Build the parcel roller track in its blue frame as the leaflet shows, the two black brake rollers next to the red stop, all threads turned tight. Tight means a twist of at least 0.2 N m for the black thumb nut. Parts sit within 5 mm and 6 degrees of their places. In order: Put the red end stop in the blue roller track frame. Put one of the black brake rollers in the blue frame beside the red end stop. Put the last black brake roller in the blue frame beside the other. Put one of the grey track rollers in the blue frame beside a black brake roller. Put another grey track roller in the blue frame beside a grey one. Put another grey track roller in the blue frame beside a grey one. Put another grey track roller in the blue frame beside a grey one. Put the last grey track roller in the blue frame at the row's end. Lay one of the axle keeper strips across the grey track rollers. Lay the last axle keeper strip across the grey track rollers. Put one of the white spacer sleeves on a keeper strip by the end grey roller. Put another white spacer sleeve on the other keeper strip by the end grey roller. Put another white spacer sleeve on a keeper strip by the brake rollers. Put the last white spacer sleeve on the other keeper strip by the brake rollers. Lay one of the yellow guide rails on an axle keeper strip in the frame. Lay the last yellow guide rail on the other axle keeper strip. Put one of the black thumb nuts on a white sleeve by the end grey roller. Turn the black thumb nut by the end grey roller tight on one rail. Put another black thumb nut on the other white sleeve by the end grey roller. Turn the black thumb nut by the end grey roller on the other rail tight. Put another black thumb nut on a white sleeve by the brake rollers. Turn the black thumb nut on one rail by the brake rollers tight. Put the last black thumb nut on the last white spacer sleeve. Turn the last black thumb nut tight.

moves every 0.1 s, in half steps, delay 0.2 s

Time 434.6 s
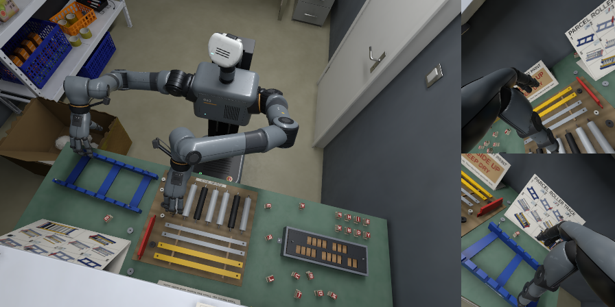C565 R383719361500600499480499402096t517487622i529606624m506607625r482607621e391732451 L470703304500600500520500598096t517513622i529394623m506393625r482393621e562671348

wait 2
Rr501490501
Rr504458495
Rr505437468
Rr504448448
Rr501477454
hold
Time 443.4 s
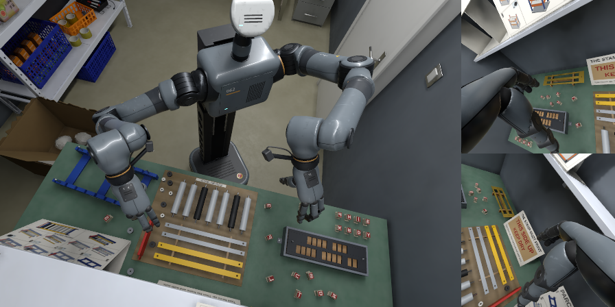C565 R455676285500600499540499408096t517487622i529606623m506607625r487540567e410688364 L558660288500600500461500592096t517513622i529394623m506393625r482393621e609628376

B501500508
B501500508
B501500507
B501500506
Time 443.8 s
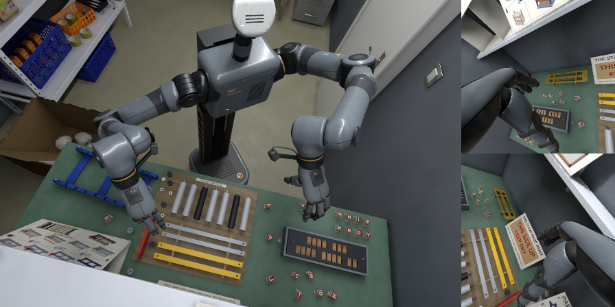C565 R459676283500600499542499409096t517487622i529606623m506607625r487540567e412688361 L562660288500600500458500591096t517513622i529394623m506393625r482393621e610628378

B501500505
B501500503
B500500502
hold
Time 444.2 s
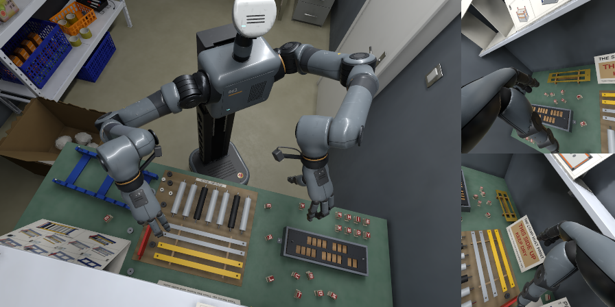C565 R461676282500600499544499410096t517487622i529606623m506607625r487540567e413688359 L565660289500600500457500590096t517513622i529394623m506393625r482393621e611628379

hold
hold
hold
hold
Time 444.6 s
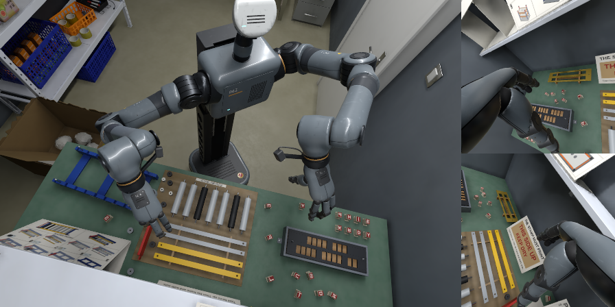C565 R462676281500600499544499410096t517487622i529606623m506607625r487540567e414688358 L566660289500600500456500590096t517513622i529394623m506393625r482393621e611628380

hold
hold
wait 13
B499500502
B495500507
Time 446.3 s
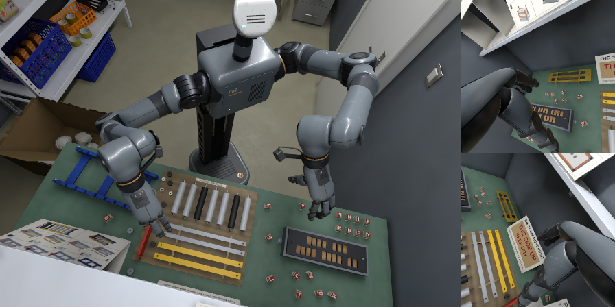C565 R462676282500600499544499410096t517487622i529606623m506607625r487540567e413688358 L566660289500600500456500590096t517513622i529394623m506393625r482393621e611628380

B489500516
B483500526
R502496508 L502496508 B477499535
B471499543
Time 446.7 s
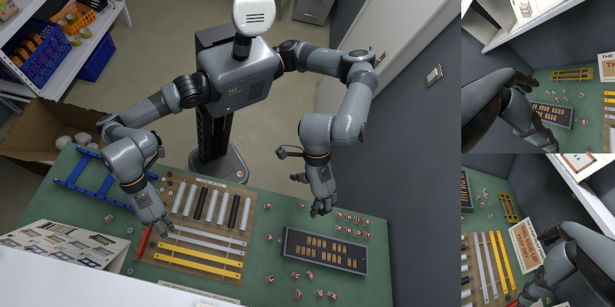C565 R465676282500600499547499412096t517487622i529606623m506607625r487540567e414688358 L568661292500600500454500589096t517513622i529394623m506393625r482393621e611628383

B465498549
R500498502 L499498506 B461498555
B457498562
B453497568
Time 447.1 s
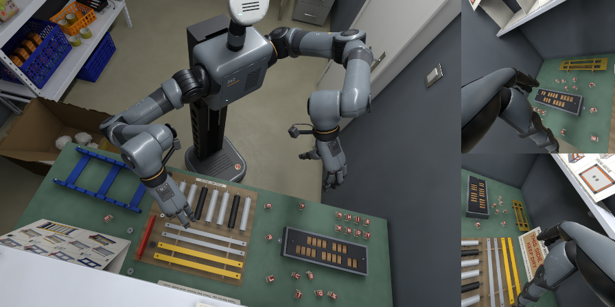C565 R479676288500600499558499419096t517487622i529606623m506607625r487540567e417688356 L580660312500600500442500582096t517513622i529394623m506393625r482393621e610628405

L499498502 B449497573
R499498504 B447496576
B444496579
B443495582
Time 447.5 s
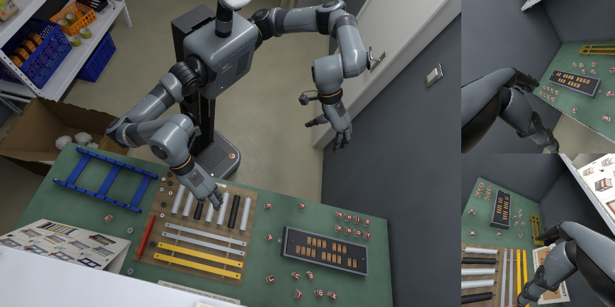C565 R498676300500600499574499432096t517487622i529606623m506607625r487540567e423688354 L592660344500600500427500568096t517513622i529394623m506393625r482393621e603628441

R498500500 B442495582
B442495582
B443496579
L498500499 B445496577
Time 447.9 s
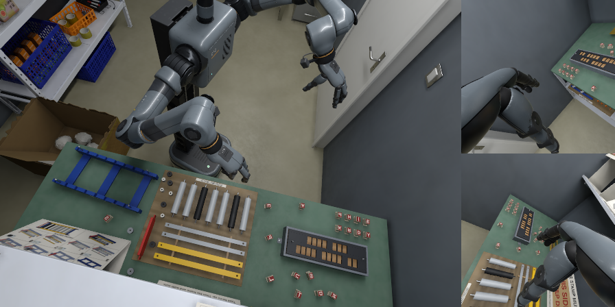C565 R517675319500600499588499453096t517487622i529606623m506607625r487540567e431688353 L597660386500600500412500548096t517513622i529394623m506393625r482393621e584628481

B446496576
B449496574
B452496569
B456497563
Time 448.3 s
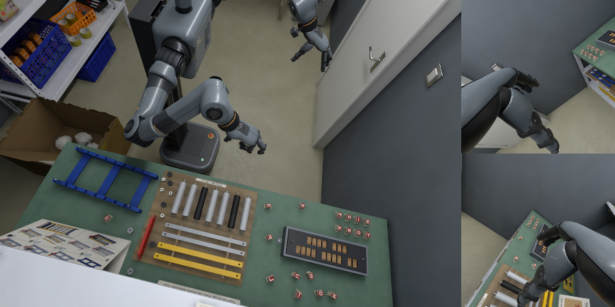C565 R529675341501600499597499475096t517487622i529606623m506607625r487540567e438688354 L591660424500600500403500526096t517513622i529394623m506393625r482393621e556628515

B460497555
R499502494 B465498548
B470498541
L503502495 B476498533
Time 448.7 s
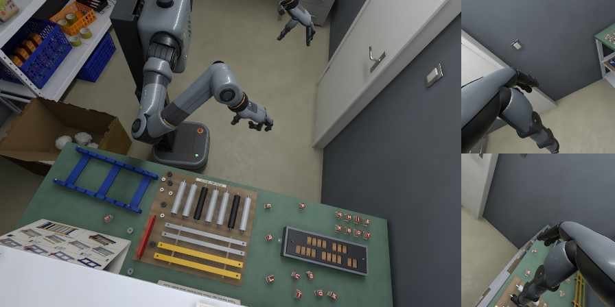C565 R535675361501600499600499493096t517487622i529606623m506607625r487540567e444688356 L581660454500600500400500508096t517513622i529394623m506393625r482393621e528628537

B481499526
L503502497 B487499517
R501502498 B494499509
B500499501
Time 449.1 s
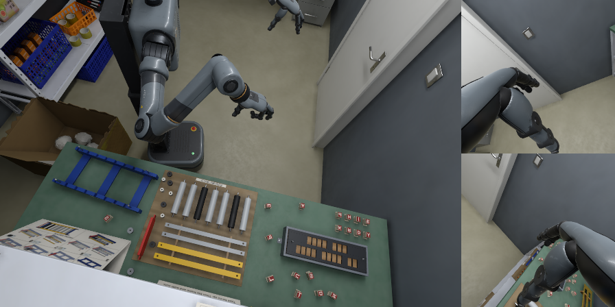C565 R536675370501600500600499502096t517487622i529606623m506607625r487540567e446688357 L573660467500600500400500498096t517513622i529394623m506393625r482393621e511628546

R503502497 B503499494
B506499486
L502500500 B509499478
L500500498 B512499471
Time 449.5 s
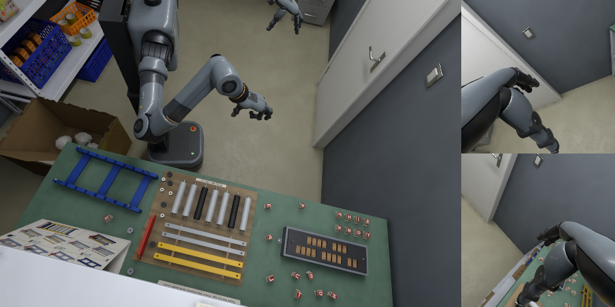C565 R535676368501600500600499501096t517487622i529606623m506607625r487540567e445689357 L573660465500600500400500499096t517513622i529394623m506393625r482393621e510628546

R500500498 L499500496 B514499464
R499500496 L501500496 B517499457
B519498450
B522498444
